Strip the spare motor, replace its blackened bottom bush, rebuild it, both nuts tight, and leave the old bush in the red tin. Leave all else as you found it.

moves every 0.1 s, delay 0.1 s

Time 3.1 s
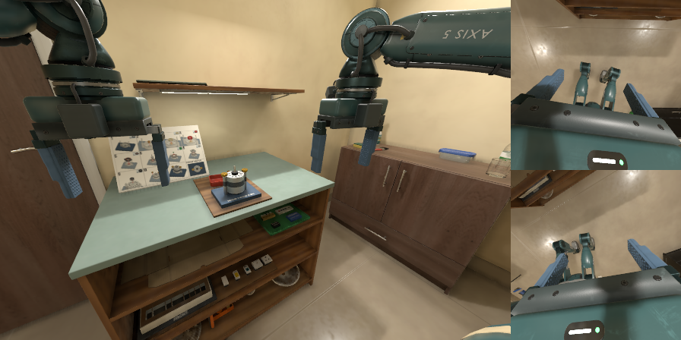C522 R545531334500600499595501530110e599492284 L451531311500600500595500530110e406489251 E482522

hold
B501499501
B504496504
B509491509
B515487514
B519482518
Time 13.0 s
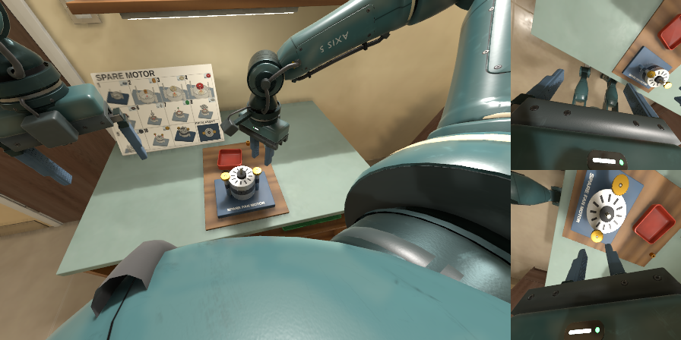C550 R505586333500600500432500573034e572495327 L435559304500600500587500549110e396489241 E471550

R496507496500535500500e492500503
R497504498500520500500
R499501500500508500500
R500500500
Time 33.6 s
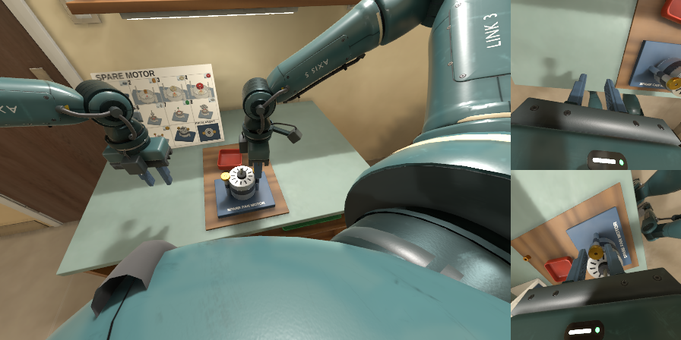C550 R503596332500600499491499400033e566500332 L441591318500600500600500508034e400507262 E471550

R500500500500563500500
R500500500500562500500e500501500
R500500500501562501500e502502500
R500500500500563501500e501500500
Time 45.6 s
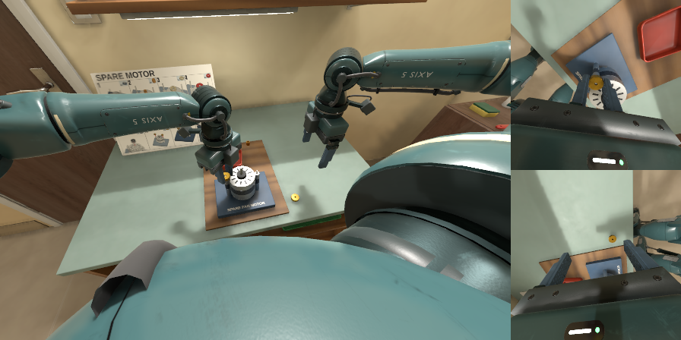C550 R543586341500600500522500402097e611521310 L482597327500600500545500589025e423527282 E471550

L499499500500437500500e502490499
L499499500500436500500
L499499500500436501500
L499499500500437501500
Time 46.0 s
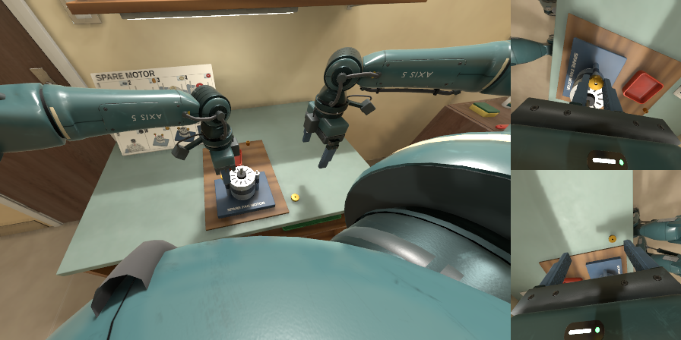C550 R543586341500600500522500402097e610521310 L482597327501600500457501590025e424523282 E471550

L499499499500438500500
L499499499501438500500
L499499499500437501500e507486499
L500499500500437501500
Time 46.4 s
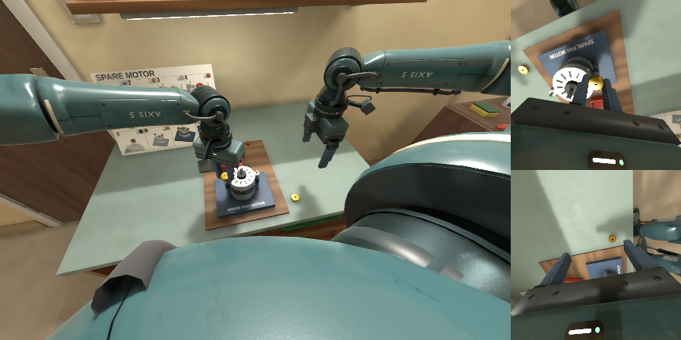C550 R543586341500600500522500402097e611521310 L482597327501600500403501523025e424520281 E471550

L500498500500438500500
L500498500500438500500
L500498500500438500500
L500498500500438500500
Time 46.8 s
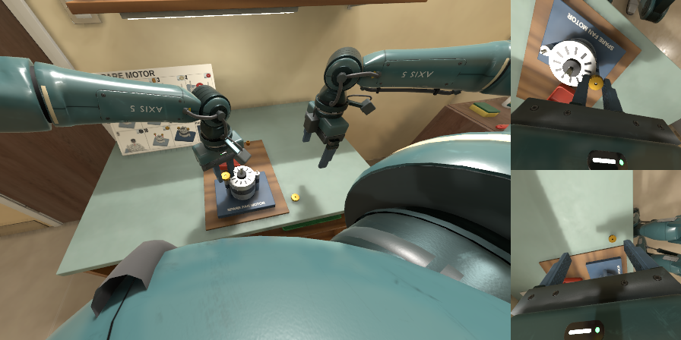C550 R543586341500600500522500402097e611521310 L482597327500600500422500438024e427515281 E471550

L500498500500438500500
L501498500500438500500
L501498500500442500500
L501498500500463500500
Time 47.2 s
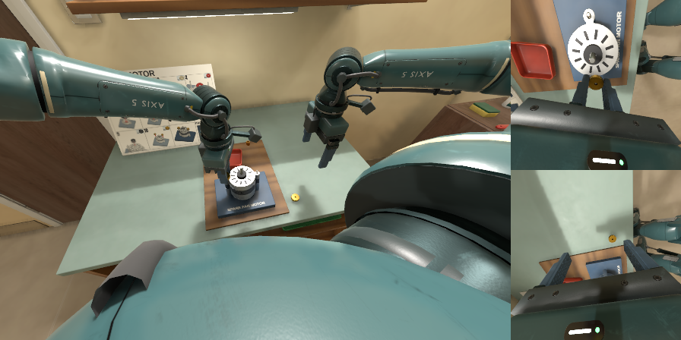C550 R543586341500600500522500402097e611521310 L481597327500600500500500400024e431510280 E471550

L501498500500485500500
hold
hold
L501498500500525500510
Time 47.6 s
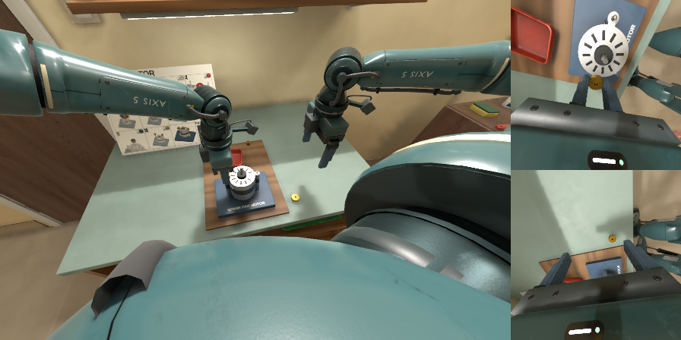C550 R543586341500600500522500402097e611521310 L481597327500600500523500403024e433508280 E471550

L500498500500551500508
L499500500500562500500
R500500500 L499501500500562500500
L500501500500562501500
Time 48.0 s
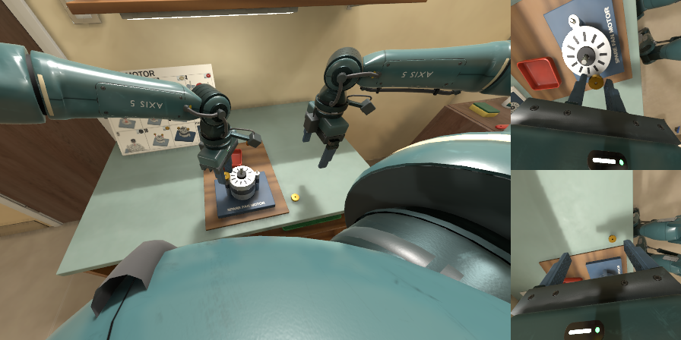C550 R543586341500600500522500402097e611521310 L482597327500600500466500406032e429511281 E471550

L500500500500563501500e494509501
L500500500500562500500
L499500499500562500500
L499501499500562500500
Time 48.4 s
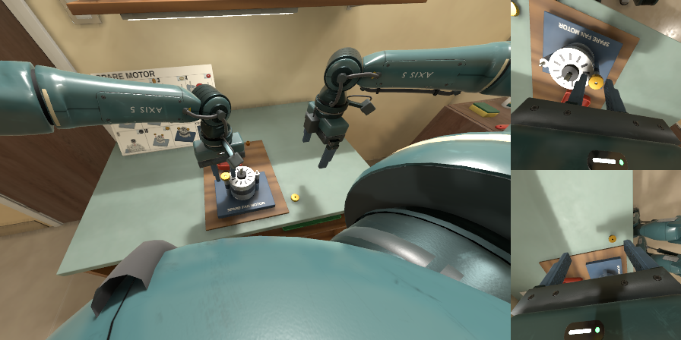C550 R543586341500600500522500402097e611521310 L482597327500600500402500478032e427516281 E471550

L500500500500563500500
L500500500500563500500
L500500500500562500500
L500501500499562500500
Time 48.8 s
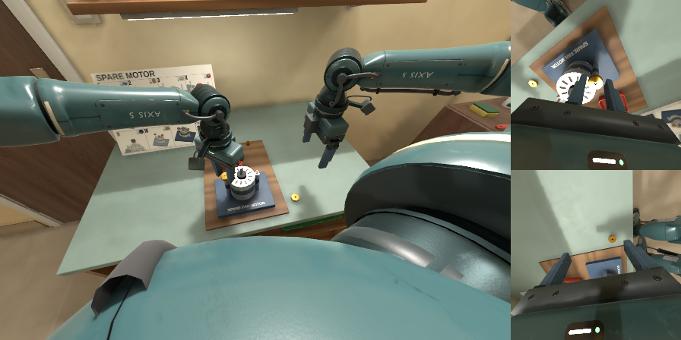C550 R543586341500600500522500402097e611521310 L481597327500600500422500563032e424521282 E471550

L500500500500563501500
L500500500500562500500
L500500500500562500500e499503500
L499500500500562500500
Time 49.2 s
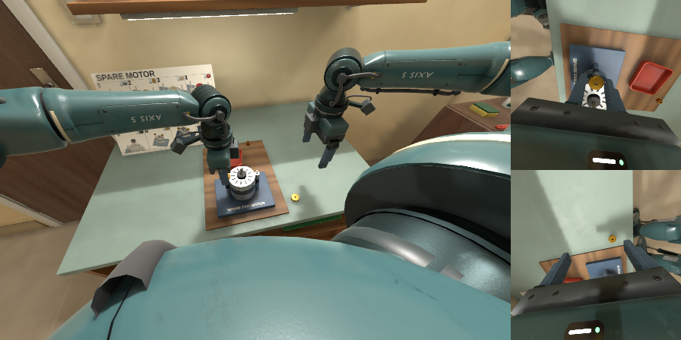C550 R543586341500600500522500402097e611521310 L482597327500600500501500600032e423525282 E471550

L500500500500563500500
L500500500499562500500
L500500500499562501500
L500500500500562500500
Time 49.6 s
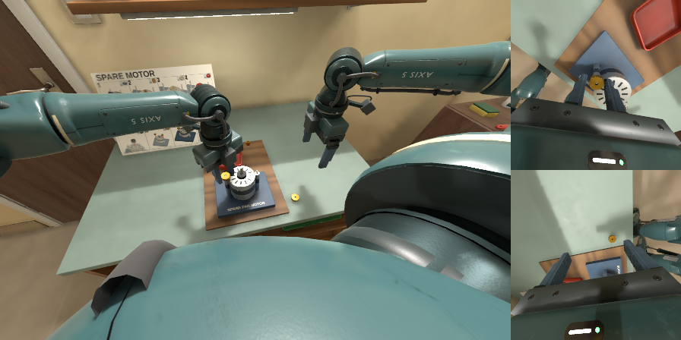C550 R543586341500600500522500402097e611521310 L481597327500600500572500570032e422527282 E471550

L500500500500563500500
L500500500500562500500
L500500500500555500484
L500500500500513500500
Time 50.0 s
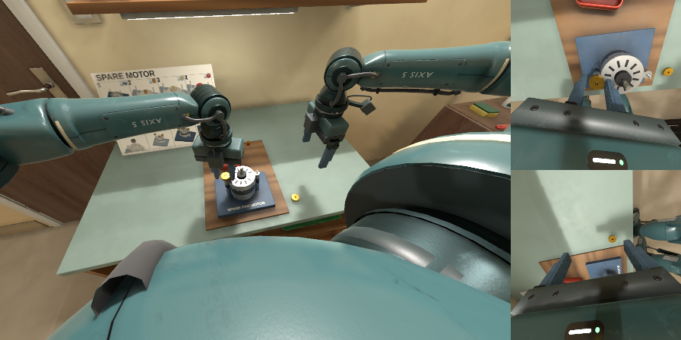C550 R543586341500600500522500402097e611521310 L481596327500600500597500477032e422529282 E471550

L500500500500467500500
L499500500500442500500e502492500
L499500500500437500500
L499500500500436500492
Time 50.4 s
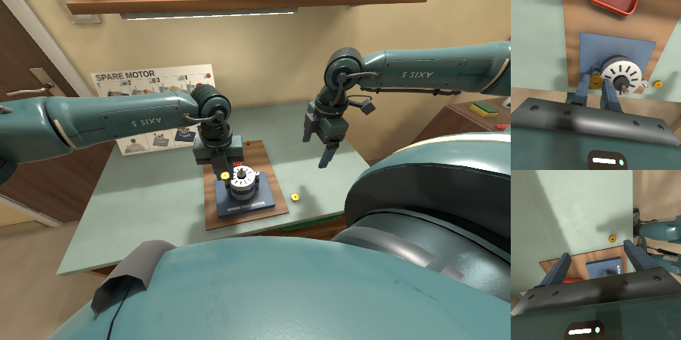C550 R543586341500600500522500402097e611521310 L482596327500600500598500521023e422529282 E471550

L499500500500437500500
L499500500500437500500
L499500500500437500500
L498499500500437500500
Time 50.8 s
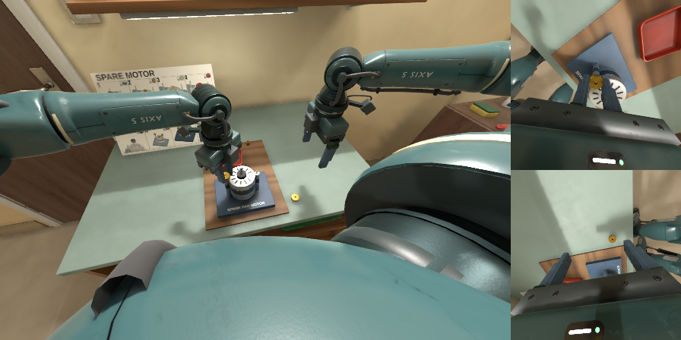C550 R543586341500600500522500402097e611521310 L482596327500600500545500589023e422526282 E471550

L498499500500437500500e502490499
L498499500500436500500
L498499500500437500500
L499499499500437500500
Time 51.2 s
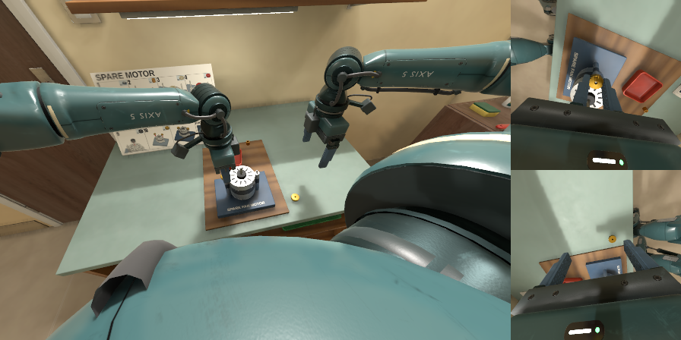C550 R543586341500600500522500402097e611521310 L482596327501600500468500595023e423523282 E471550

L499499499500437500500
L499499499500436500500
L499499499500437500500
L499499499500437500500e506486499
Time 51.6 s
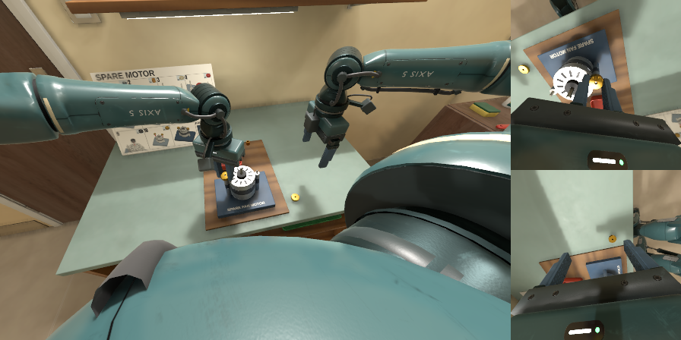C550 R543586341500600500522500402097e611521310 L482596327501600500403501523023e424520281 E471550

L500499499500437500500
L500499499500437500500
L500498499500437500500
L501498499500438500500
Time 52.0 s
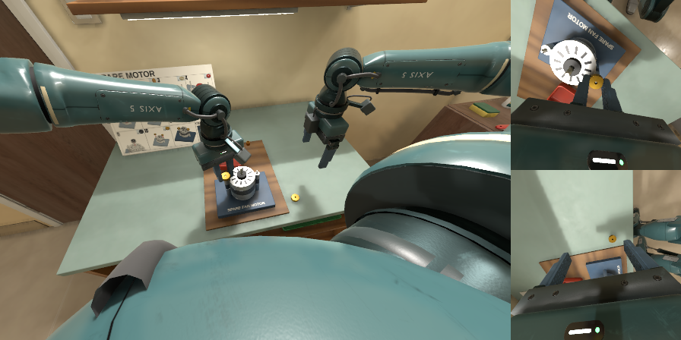C550 R543586341500600500522500402097e611521310 L481597327500600500422500438023e427515281 E471550

L501498499500437500500
L501498499500437500500
L501498500500446500510e511485497
L501498500500488500509
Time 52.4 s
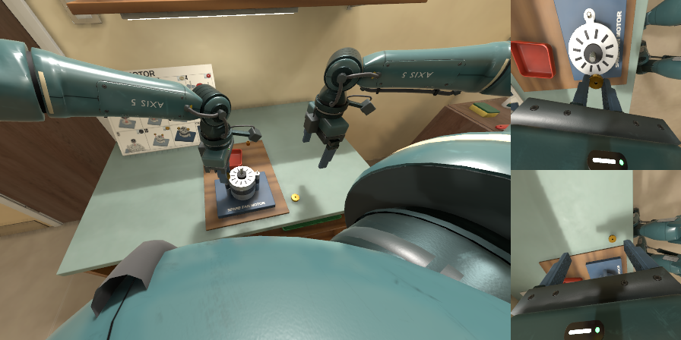C550 R543586341500600500522500402097e611521310 L481597327500600500499500400023e430510280 E471550

L501498500500533500500
L499501500500557500500
L499501500500562500500
L500501500500562500500
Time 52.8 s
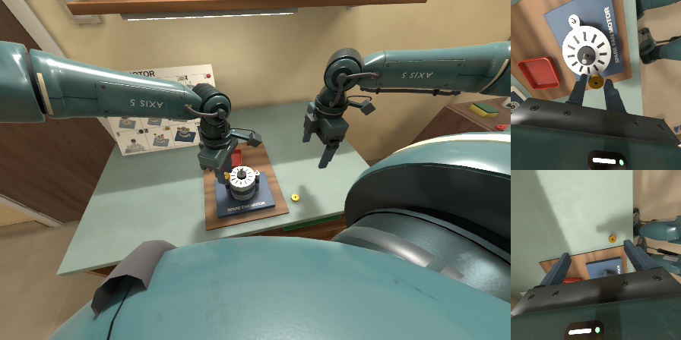C550 R543586341500600500522500402097e611521310 L482596327500600500456500410032e430511280 E471550

L500500500500562500500
L499500500500563500500
L499500500500562500500
L500500500500562500500
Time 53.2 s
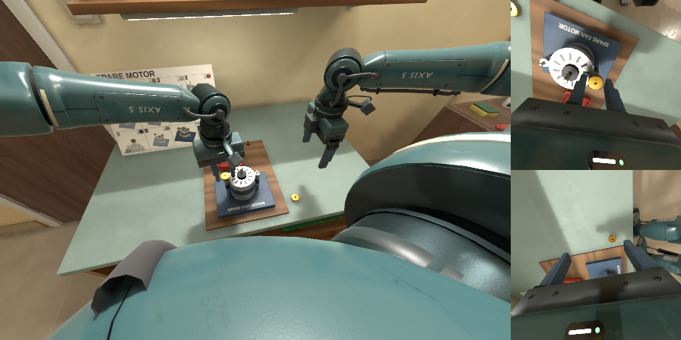C550 R543586341500600500522500402097e611522310 L482596327501600500402501479032e426517281 E471550

L500500500500562500500
L500501500500563500500
L500501500500563500500
L500501500500562500500
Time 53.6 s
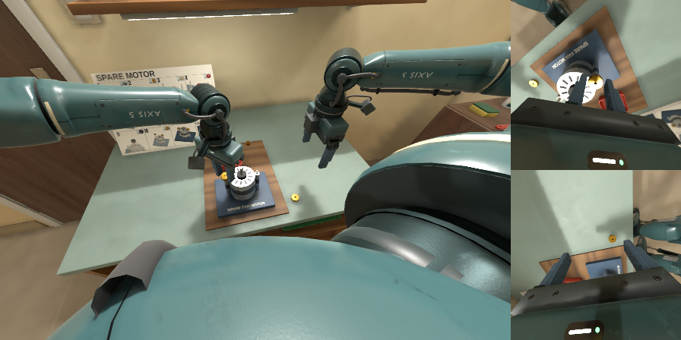C550 R543586341500600500522500402097e611522310 L482596327501600500416501554032e424521282 E471550

L500500500500562500500
L500500500500562500500
L500500500500562500500e499503500
L500500500500563500500
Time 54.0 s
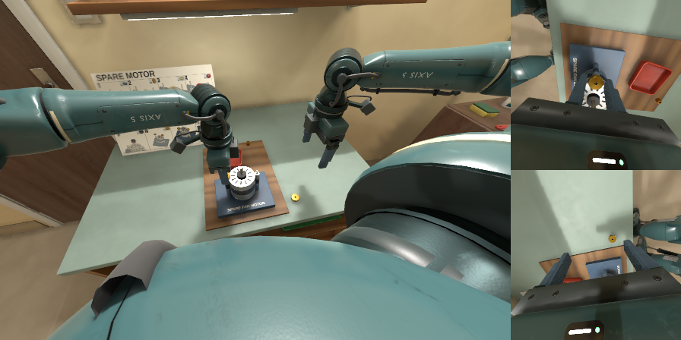C550 R543586341500600500522500402097e611521310 L482596327500600500490500599032e423525282 E471550

L500500500500563501500
L500500500500562500500
L500500500499562500500
L499500500499562500500
